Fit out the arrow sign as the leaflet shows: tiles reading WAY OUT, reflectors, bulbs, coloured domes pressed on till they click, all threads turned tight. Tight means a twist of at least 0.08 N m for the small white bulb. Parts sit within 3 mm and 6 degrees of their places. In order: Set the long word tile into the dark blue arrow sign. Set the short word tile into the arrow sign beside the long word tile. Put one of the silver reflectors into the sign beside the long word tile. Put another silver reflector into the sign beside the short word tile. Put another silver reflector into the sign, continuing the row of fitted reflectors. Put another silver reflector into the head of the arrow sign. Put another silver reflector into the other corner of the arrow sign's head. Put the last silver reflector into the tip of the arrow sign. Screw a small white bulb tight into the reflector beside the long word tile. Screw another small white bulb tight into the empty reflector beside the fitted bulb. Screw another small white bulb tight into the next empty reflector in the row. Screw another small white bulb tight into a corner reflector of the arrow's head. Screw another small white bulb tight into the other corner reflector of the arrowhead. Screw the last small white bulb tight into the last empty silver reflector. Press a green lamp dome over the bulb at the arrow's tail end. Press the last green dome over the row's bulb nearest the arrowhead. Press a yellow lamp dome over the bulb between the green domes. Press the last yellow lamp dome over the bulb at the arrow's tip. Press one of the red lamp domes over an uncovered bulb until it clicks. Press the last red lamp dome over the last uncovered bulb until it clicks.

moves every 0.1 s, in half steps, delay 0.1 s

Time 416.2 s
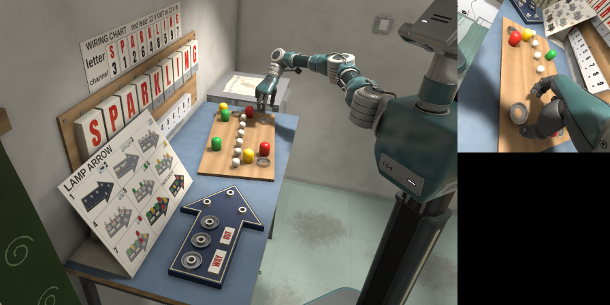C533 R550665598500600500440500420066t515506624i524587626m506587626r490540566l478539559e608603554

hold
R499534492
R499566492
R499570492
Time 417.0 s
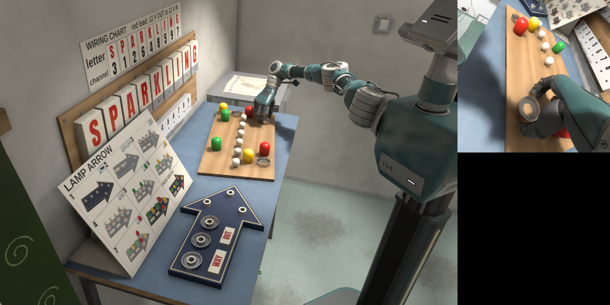C533 R549680598500600499440499420059t515510624i524584626m506583626r490540566l478539559e604611553

Rt499500500i500495499m500497499
R503502488t500506499i499498499m500496498r500500499
Rt501515498i499495499m500494498r500500497l501501498
Rt502523496i499492499m500491498
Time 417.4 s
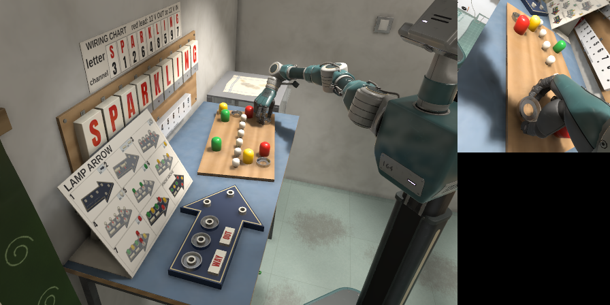C533 R549681598500600499440499420049t515513625i524577625m506577625r490540566l478539559e604612553

Rt502521497r500500497l501501497
Rt502522496i499489498m500488497r500500497
R503500490t502521496r500500497l500500498
R503496490r500500497l500500498
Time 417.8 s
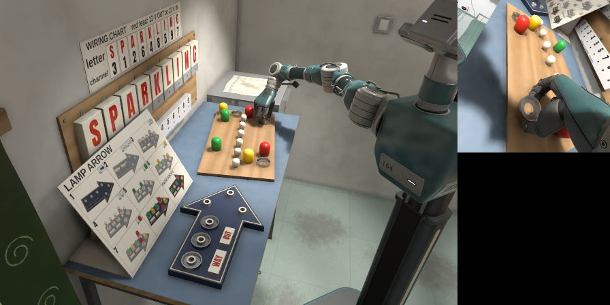C533 R549681598500600499440499420047t515515624i524577625m506577625r490540562l479540556e604612553

R503488490
R503470488r500501497l500501498e482488501
R499452484
R490436465m500489497r500501498l500501498
